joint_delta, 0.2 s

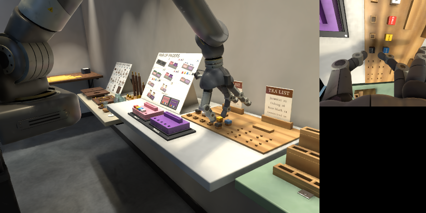R joints 52 42 36 102 -47 47 1, 595 -230 57, 12 -2 -99, 98 -18 12, 29, tips 0 -27 176, 30 123 159, 0 25 178, -30 123 159. Torso joints 782. Base. Camera -45 -681 327, 61 74 -29, 76 -65 -7

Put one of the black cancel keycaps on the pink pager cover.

R486516482505491469524501t500500500i500503497m500500500r500502498 B500500500
